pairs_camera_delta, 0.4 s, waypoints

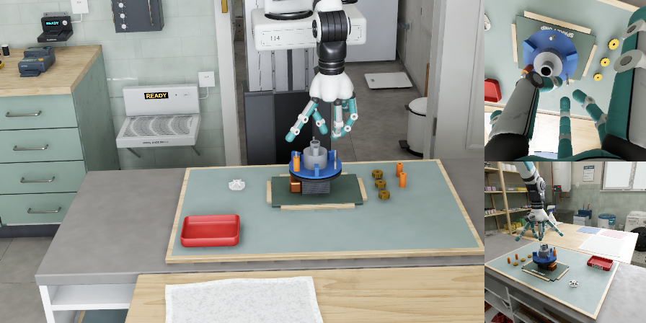R 213 -73 1613, 6 89 44, 73 26 -63, 26, tips 0 -21 146, 111 -36 131, 12 17 147, -13 17 146, -112 -36 130. Base. Camera 849, -6 -89 -44

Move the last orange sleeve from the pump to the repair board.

position x=-82 y=+20 z=+0 rotation rx=+1.2 ry=+15.6 rz=+7.8 grip=+1 thumb thumb_x=+0 thumb_y=+0 thumb_z=+0 index index_x=+1 index_y=-1 index_z=-1 middle middle_x=+1 middle_y=+0 middle_z=+0 ring ring_x=+0 ring_y=+0 ring_z=+0 little little_x=+0 little_y=+0 little_z=+0 | base forward=+0 left=+0 turn_left=+0.0
